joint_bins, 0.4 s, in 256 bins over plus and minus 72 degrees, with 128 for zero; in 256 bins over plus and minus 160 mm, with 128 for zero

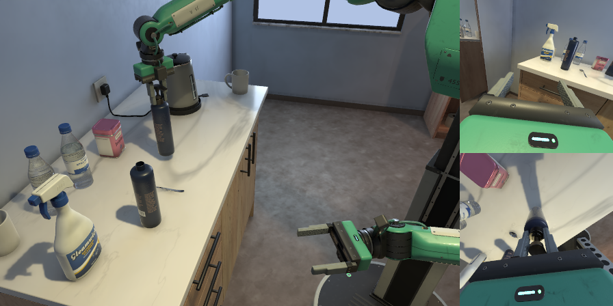R joints 15 91 -37 73 -82 69 74, 407 -789 371, -1 0 -100, -100 6 1, 29. L joints 13 8 -72 80 -97 -32 -65, 468 -175 221, 78 -63 0, -63 -78 0, 95. Torso joints 919. Camera 951 36 850, -59 -56 -58, -69 73 0

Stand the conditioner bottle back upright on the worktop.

131 120 131 109 124 133 117 56 128 128 128 128 128 128 128 221 128
